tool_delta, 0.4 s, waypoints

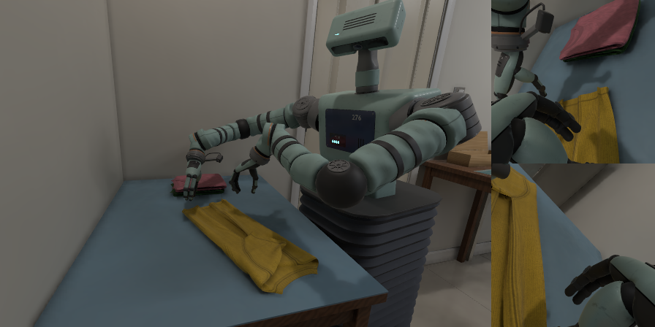R -164 301 737, -9 98 -17, -5 -17 -98, 37, tips 13 14 104, 18 64 106, 4 64 105. L 10 277 742, 8 100 1, 95 -7 -30, 37, tips 13 -15 105, 18 -64 105, 3 -64 105. Base. Camera 371, 1 25 97, 100 -4 0

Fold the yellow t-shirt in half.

R502498520510511457499t500500500m500500500 L534424521505495546500t500500500i500500500m500500500 B500500500
